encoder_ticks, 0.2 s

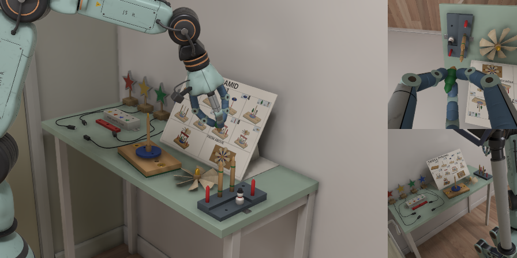R joints 37 1 94 12 54 -101, 442 -281 246, 30 -18 -94, 48 88 -1, 15, tips 0 -17 147, 13 8 147, -12 8 146. Torso joints 76. Base. Camera -440 -1146 724, 63 68 -38, 74 -67 2
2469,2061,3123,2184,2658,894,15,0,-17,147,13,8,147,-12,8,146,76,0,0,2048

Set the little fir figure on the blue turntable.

2371,2021,3141,2077,2668,1132,0,0,-8,143,3,1,142,-4,3,142,76,0,0,2048
